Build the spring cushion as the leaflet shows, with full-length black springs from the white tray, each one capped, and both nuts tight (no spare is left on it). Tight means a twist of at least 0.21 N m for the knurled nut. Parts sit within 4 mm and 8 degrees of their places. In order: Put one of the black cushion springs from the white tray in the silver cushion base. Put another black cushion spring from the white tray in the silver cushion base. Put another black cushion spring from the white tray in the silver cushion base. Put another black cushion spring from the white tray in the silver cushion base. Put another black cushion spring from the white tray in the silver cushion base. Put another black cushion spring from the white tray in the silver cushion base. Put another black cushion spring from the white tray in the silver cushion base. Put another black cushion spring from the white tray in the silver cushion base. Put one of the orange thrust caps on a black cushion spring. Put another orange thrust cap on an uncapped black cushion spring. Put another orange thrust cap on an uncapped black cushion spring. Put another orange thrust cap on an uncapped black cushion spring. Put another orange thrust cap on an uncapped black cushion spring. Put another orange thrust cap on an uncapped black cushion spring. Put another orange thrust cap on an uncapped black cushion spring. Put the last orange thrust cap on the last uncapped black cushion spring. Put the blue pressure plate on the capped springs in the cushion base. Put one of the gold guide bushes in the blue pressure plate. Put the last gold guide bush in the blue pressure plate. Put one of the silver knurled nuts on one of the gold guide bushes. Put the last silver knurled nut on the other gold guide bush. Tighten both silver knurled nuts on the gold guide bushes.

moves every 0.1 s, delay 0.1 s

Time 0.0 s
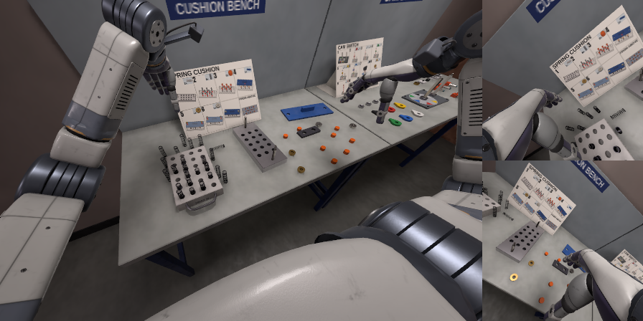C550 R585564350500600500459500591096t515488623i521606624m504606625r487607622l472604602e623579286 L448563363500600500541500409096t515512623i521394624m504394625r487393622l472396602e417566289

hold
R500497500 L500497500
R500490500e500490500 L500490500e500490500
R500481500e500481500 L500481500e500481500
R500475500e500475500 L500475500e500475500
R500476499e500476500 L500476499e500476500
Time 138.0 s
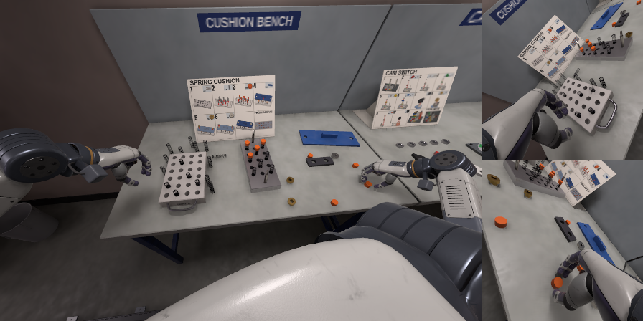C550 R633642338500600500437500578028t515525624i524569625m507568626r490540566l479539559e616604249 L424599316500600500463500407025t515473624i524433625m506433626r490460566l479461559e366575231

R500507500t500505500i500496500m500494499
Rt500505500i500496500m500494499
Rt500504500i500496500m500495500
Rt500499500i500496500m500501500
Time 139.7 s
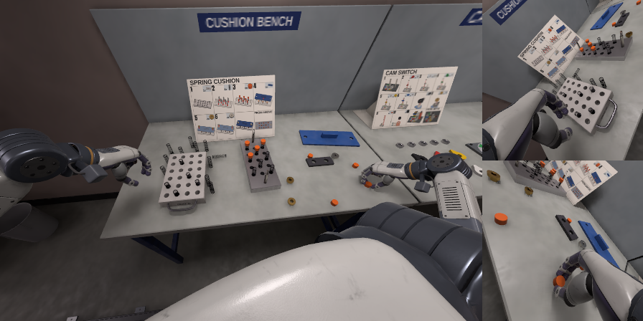C550 R633644338500600500437500578015t515532624i524563625m507561625r490540558l479540552e616604249 L424599316500600500463500407025t515473624i524433625m506433626r490460566l479461559e366575231

R486469501500497500500r500501499l500501499
R469464503499494500500
R453469505498491501500
R442477506497489501500m499494497r499501499
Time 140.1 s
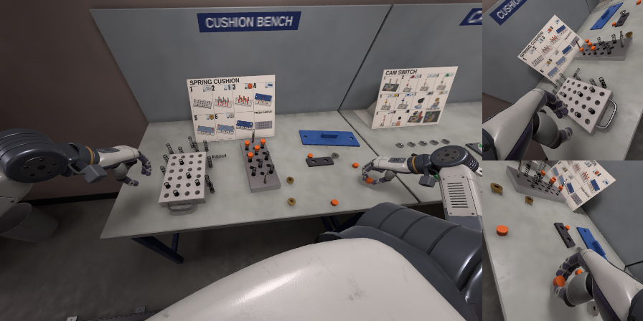C550 R625634338500600499433501575015t515532624i524563626m507561625r490541557l478542551e617602249 L424599316500600500463500407025t515473624i524433625m506433626r490460566l479461559e366575232

R439481506496489500500t501511497i499495498m499493497
R437485506496488500500t501513496i499494498r500501499
R437487506496488500500t501514496i499493498m500493497r500501499e505493517
R437490507497488501500e506492521
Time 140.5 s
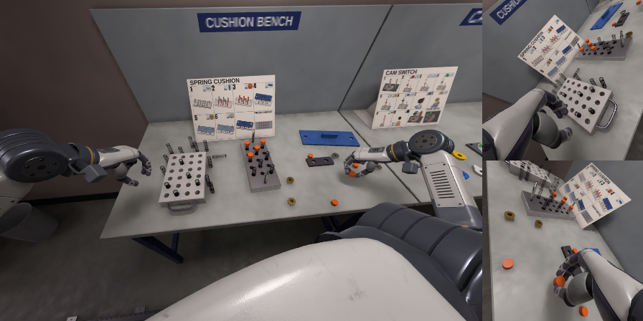C550 R602626340501600495423504564015t515532624i523562625m506561625r490542556l478542551e618601254 L424599316500600500463500407025t515473624i524433625m506433626r490460566l479461559e366575231

R437491507497489501500
R436493506497489500500i499494498
R437493506497488500500
R435494507497488500500
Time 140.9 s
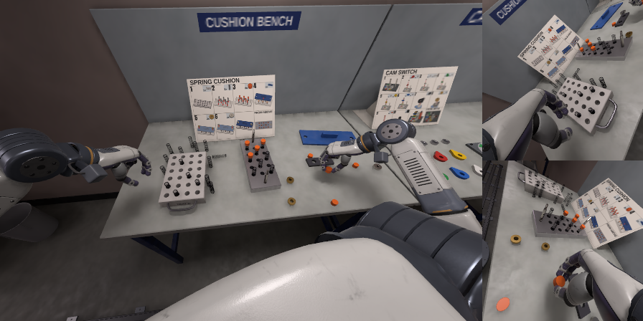C550 R578623343503600491414507551015t515532624i524562625m506561625r490543556l478542551e620596265 L424599316500600500463500407025t515473624i524433625m506433626r490460566l479461559e366575231

R436495507497488500500
R436496507497488500500
R437496506497489500500
R442497506498490500500
